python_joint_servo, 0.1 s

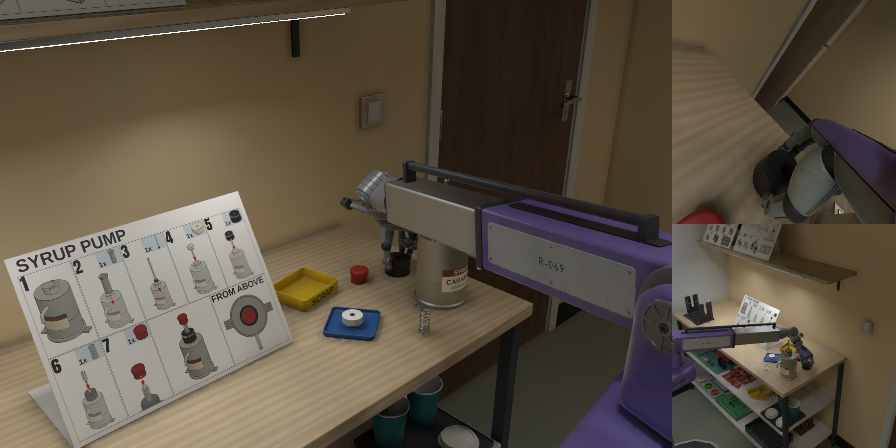R joints 23 81 264 -36 -67 74, 754 -391 32, 1 0 -100, 7 -100 0, 54, tips 15 12 122, 24 80 123, 6 81 123, -8 29 64, -17 31 56. Torso joints 707. Base. Camera -47 709 697, 61 -69 -39, -75 -66 -1
arm.servo_j([0.393, 1.418, 0.264, -0.620, -1.169, 1.287])
arm.gripper.move(0.054)
arm.move_thumb(0.015, 0.012, 0.122)
arm.move_index(0.024, 0.080, 0.123)
arm.move_middle(0.006, 0.081, 0.123)
arm.move_ring(-0.008, 0.029, 0.064)
arm.move_little(-0.017, 0.031, 0.056)
torso.move(0.707)
base.move(0.000, 0.000, 0.000)

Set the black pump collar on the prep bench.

arm.servo_j([0.395, 1.418, 0.263, -0.617, -1.161, 1.274])
arm.gripper.move(0.055)
arm.move_thumb(0.015, 0.011, 0.122)
arm.move_index(0.024, 0.081, 0.123)
arm.move_middle(0.006, 0.082, 0.123)
arm.move_ring(-0.008, 0.028, 0.063)
arm.move_little(-0.017, 0.031, 0.057)
base.move(0.000, 0.000, 0.001)
